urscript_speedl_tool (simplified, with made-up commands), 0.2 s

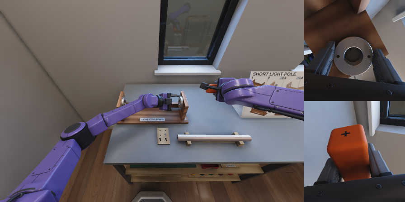R 324 339 427, 26 55 79, 0 -82 57, 46. L 162 484 472, 91 33 27, 0 -64 77, 71. Base. Head 0 45. Camera 605, 0 71 71, 100 0 0

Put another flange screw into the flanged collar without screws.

right: speedl(in_tool([0.000, 0.000, 0.000, 0.00, 0.00, 0.00]), a=5)
right: rq_move(157)
left: speedl(in_tool([-0.001, -0.008, 0.000, 0.38, 0.02, -0.81]), a=5)
left: rq_move(89)
set_base([0.000, 0.000, 0.00])
set_head([0.00, 0.00])
